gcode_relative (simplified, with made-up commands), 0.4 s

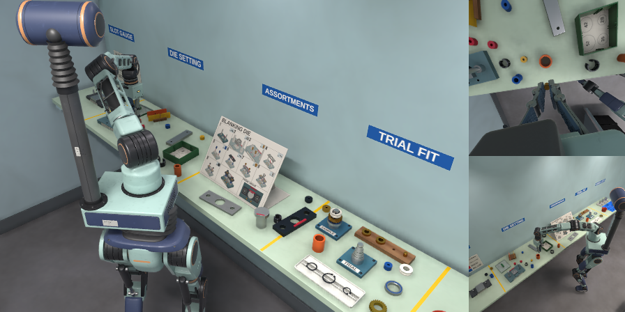R 625 214 177, -1 1 -100, -57 -82 0, 12. Base. Camera -1105 -432 1089, 84 8 -53, 10 -100 0

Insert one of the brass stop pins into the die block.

G91 G1 X0.0 Y0.0 Z0.0 A0.0 B0.0 C0.0 S0.0
M100 (base) 56.5 67.6 0.0
